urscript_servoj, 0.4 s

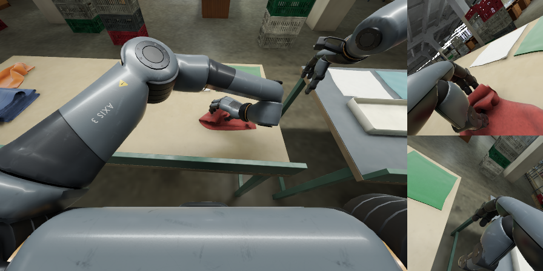R joints 109 108 -103 110 -98 62 -133, 529 -365 1000, -1 0 -100, 94 -33 0, 70, tips 17 4 123, 27 90 125, 6 90 124, -16 90 121. L joints 102 2 -99 67 -117 107 -49, 523 -80 843, 26 29 -92, -61 -69 -39, 48, tips 16 -14 123, 26 -79 124, 6 -79 124, -15 -79 121. Torso joints 562. Base. Head 0 58. Camera 119 0 1302, 53 0 -85, 0 -100 0
servoj([1.8966, 1.8783, -1.8029, 1.9281, -1.7145, 1.0833, -2.3231]) # right
rq_move(69) # right
set_thumb([0.017, 0.004, 0.123]) # right
set_index([0.027, 0.090, 0.125]) # right
set_middle([0.006, 0.090, 0.124]) # right
set_ring([-0.016, 0.090, 0.121]) # right
servoj([1.7777, 0.0323, -1.7228, 1.1643, -2.0477, 1.8685, -0.8561]) # left
rq_move(127) # left
set_thumb([0.016, -0.014, 0.123]) # left
set_index([0.026, -0.079, 0.124]) # left
set_middle([0.006, -0.079, 0.124]) # left
set_ring([-0.015, -0.079, 0.121]) # left
set_torso([0.562])
set_base([0.000, 0.000, 0.0000])
set_head([-0.0003, 1.0117])

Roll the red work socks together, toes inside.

servoj([1.8963, 1.8779, -1.8030, 1.9290, -1.7154, 1.0833, -2.3221]) # right
set_index([0.027, 0.090, 0.124]) # right
set_ring([-0.016, 0.091, 0.121]) # right
servoj([1.7616, 0.0839, -1.6618, 1.1989, -1.9997, 1.8283, -0.8594]) # left
set_thumb([0.017, -0.014, 0.123]) # left
set_middle([0.006, -0.078, 0.124]) # left
set_ring([-0.016, -0.078, 0.121]) # left
set_base([0.000, 0.000, -0.0005])
